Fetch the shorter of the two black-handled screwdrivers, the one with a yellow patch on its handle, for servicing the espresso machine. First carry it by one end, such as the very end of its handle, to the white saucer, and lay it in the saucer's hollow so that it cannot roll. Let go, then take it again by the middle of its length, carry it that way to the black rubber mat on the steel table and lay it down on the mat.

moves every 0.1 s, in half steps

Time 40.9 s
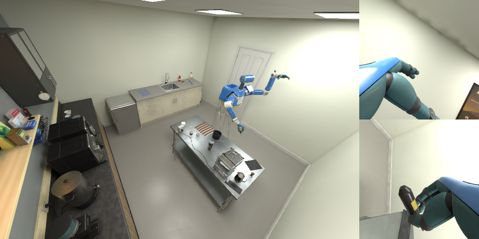C539 R768820585504586449597485483015t515529624i522561625m505558625e689715614 L896634679451514414420532551096t515512623i521394624m504394625e903719745

B570500499
B569500499
B568500500
B566500500
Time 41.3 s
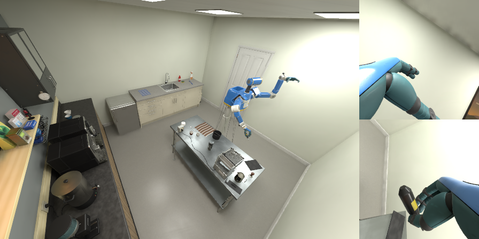C539 R784819561504586448597484482015t515529624i522561625m505558625e706714589 L912634655451514414420532551096t515512623i521394624m504394625e921719720

B563500499
B561500499
B558500499
Rt503514496m500497499 B556500499
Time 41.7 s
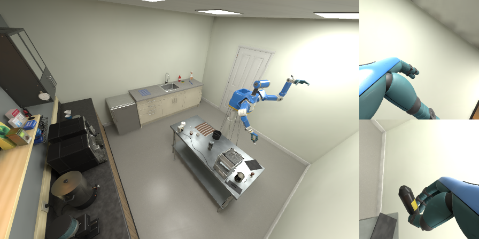C539 R799820539504586449597485482015t515529624i522561625m505558625e721715568 L928635633451514414420532551096t515512623i521394624m504394625e936719698

B554500500
B551500500
B547500499
B544500499
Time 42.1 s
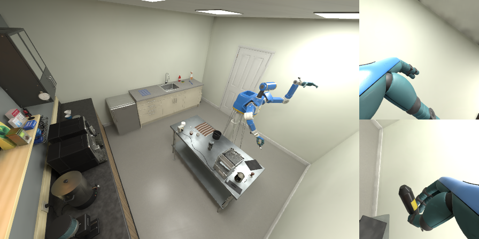C539 R811820522504586449597485482015t516529624i522561625m505558625e734714550 L940635615451514414420532551096t515512623i521394624m504394625e949719680

B541500500
B537500500
B534500499
B531500499
